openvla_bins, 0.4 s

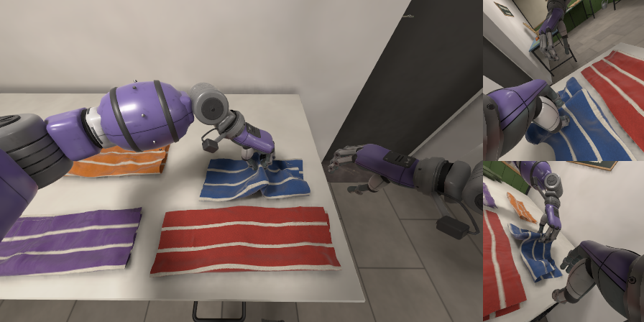R 240 41 440, -20 40 90, -61 -77 20, 45, tips 15 17 125, 21 77 126, 4 77 126, -12 77 122. L 42 15 511, 1 63 78, -100 6 -3, 0, tips 16 -43 122, 21 -58 125, 4 -58 124, -13 -56 121. Base. Head 0 52. Camera 1279, 0 -62 -79

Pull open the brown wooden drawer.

128 128 128 128 128 128 118 128 128 128 128 128 128 128 128 128 128 128 128 128 114 110 128 128 128 0 129 127 127 128 128 128 128 128 128 128 129 127 128 128 128 128 128
